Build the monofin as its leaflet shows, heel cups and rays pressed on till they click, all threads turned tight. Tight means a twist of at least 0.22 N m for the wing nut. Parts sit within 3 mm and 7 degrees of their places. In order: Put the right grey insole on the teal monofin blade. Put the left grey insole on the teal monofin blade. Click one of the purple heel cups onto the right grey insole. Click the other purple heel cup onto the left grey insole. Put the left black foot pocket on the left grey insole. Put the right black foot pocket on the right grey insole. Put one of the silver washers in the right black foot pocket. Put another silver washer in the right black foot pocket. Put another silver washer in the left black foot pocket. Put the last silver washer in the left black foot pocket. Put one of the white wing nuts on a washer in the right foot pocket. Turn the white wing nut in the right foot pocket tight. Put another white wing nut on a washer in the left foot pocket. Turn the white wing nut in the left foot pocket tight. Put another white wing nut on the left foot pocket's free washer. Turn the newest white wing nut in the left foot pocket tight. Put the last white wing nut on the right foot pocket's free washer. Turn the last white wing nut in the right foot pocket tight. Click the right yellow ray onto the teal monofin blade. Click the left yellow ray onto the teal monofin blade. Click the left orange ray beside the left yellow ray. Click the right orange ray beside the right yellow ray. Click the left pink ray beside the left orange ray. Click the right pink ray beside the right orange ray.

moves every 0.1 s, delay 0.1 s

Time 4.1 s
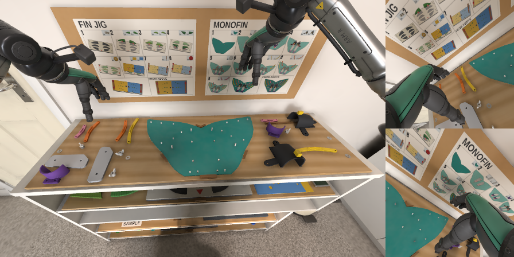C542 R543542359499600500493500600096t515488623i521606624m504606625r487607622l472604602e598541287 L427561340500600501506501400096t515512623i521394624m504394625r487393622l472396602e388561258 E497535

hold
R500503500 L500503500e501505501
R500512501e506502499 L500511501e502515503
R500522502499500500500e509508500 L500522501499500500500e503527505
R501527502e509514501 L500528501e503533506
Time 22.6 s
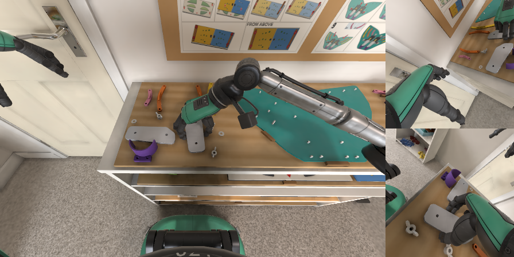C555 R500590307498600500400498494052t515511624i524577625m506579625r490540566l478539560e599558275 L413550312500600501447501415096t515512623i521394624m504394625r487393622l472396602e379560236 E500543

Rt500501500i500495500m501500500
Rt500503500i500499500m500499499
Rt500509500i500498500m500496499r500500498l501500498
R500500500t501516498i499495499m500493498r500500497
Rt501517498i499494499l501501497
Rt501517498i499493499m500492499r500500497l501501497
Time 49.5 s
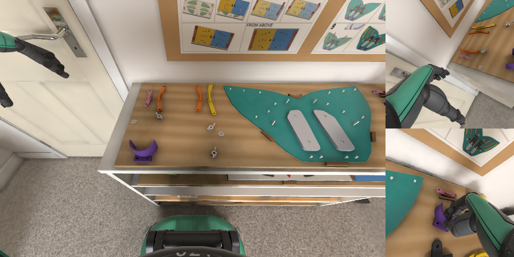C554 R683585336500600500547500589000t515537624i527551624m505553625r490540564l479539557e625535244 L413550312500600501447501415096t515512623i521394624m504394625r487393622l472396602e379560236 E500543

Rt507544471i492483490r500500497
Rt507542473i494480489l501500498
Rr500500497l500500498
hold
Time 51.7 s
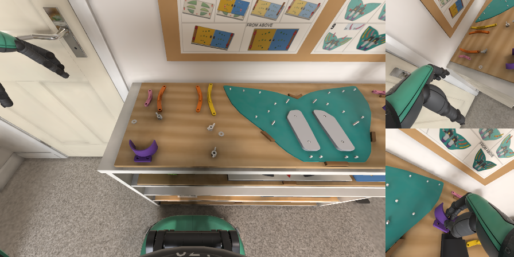C554 R658576320502600504531496595000t515540623i523553625m506553625r490542556l478542551e628523213 L413550312500600501447501415096t515512623i521394624m504394625r487393622l472396602e379560236 E500543

R453500472502490501500e490488461
R453500472502491501500e488488463
R453499472502491501500
R454500472502490501500
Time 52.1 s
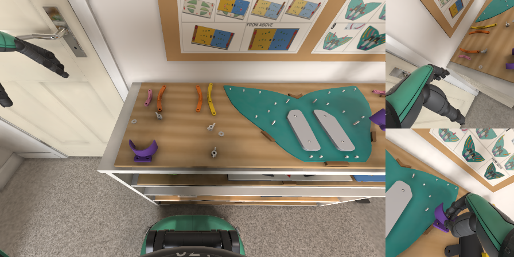C555 R639576308502600507519493598000t515540623i523553625m506553625r490542556l478542551e623518197 L413550312500600501447501415096t515512623i521394624m504394625r487393622l472396602e379560236 E500543

R454500471502490500500
R454501472502491501500
R456502474501491501500
R460505477501492501500e485500476
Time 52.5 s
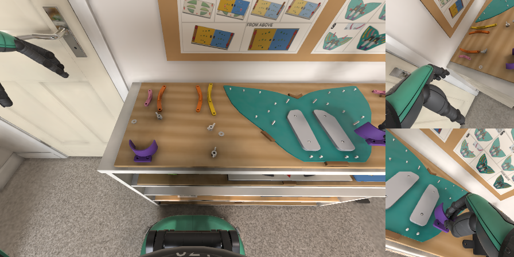C555 R621576297501599510506490599000t515540623i523553625m506553625r490542556l478542551e616514185 L413550312500600501447501415096t515512623i521394624m504394625r487393622l472396602e379560236 E500543

R470509482501494501500e488501482
R480512488501496501500
R490509494
hold
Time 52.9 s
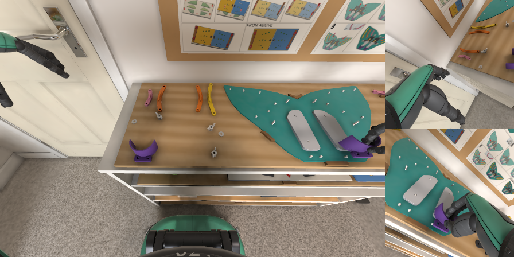C554 R611580291500599512500488599000t515540623i523553625m506553625r490542556l478542551e612514180 L413550312500600501447501415096t515512623i521394624m504394625r487393622l472396602e379560236 E500543

hold
hold
R500501501500501501500
R499503502500503501500
R499504503500504501500
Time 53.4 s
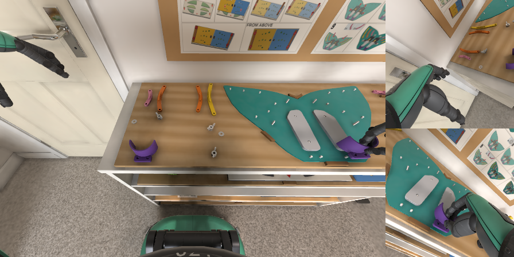C554 R611581292499599511502489599000t515540623i523553625m506553625r490542556l478542551e613514180 L413550312500600501447501415096t515512623i521394624m504394625r488393622l472396602e379560236 E500543

R499505502
R499506500
R500506500
R500505500
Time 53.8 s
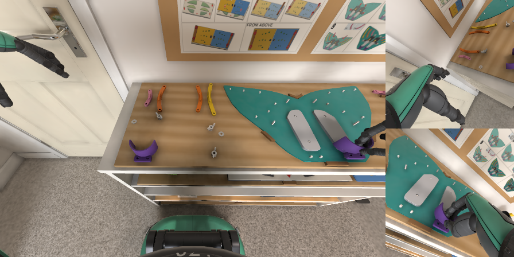C554 R611583292499599511504489599000t515540623i523553625m506553625r490542556l478542551e613514181 L413550312500600501447501415096t515512623i521394624m504394625r487393622l472396602e379560236 E500543

R500506500
R500506499t508541474m498478485
R500505499
R500500500
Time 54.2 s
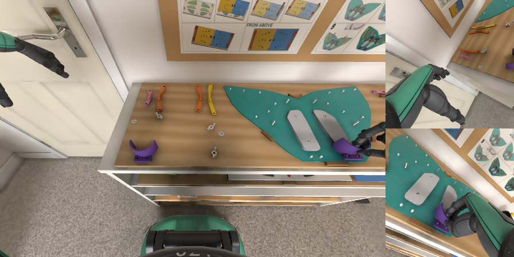C554 R611584292499599512504488599000t515540623i523553625m506553624r490542556l478542551e614514182 L413550312500600501447501415096t515512623i521394624m504394625r487393622l472396602e380560236 E500543

hold
hold
hold
hold
hold
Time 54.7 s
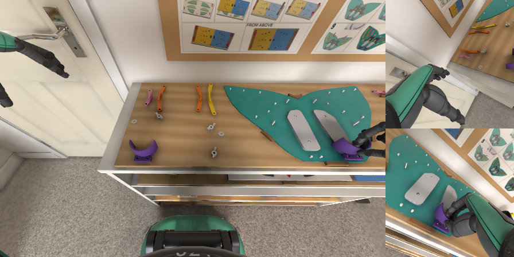C554 R611584292499599511504489599000t515540623i523553625m506553624r490542556l478542551e614514182 L413550312500600501447501415096t515512623i521394624m504394625r487393622l472396602e379560236 E500543

R500504500
R500508500
R500511499499500500500
R500513499
R501514499t507541473m498480487
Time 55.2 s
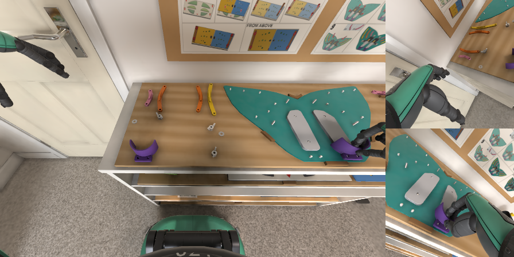C554 R611585293499599512504488599000t515540623i523553625m506553624r490542556l478542551e615514183 L413550312500600501447501415096t515512623i521394624m504394625r487393622l472396602e380560237 E500543

R500514499
hold
R500512500
R501506500
